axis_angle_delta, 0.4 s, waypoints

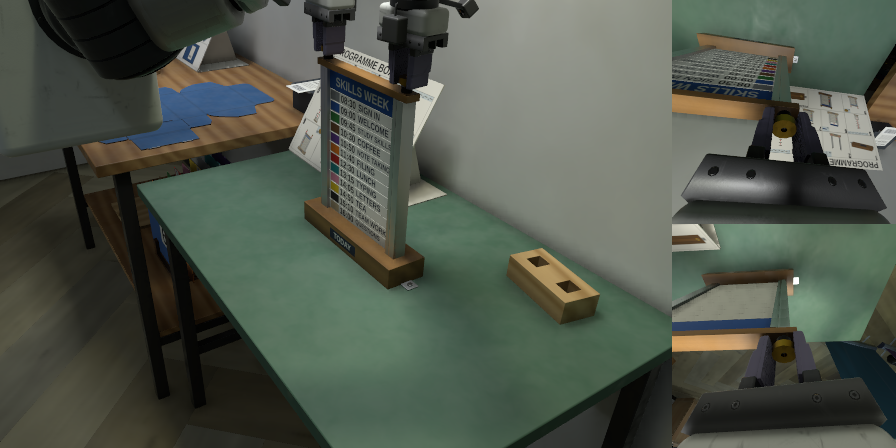R 475 -118 1086, 0 0 -100, 14 -99 0, 25. L 476 118 1085, 0 1 -100, 5 100 1, 25. Camera -94 -813 1337, 46 73 -50, 85 -53 1

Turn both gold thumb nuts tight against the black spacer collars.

right position: 0.0 0.0 0.0; gripper: 0.0
left position: 0.0 0.0 0.1; rotation: 0.00 0.00 -1.00 14.5; gripper: 0.0
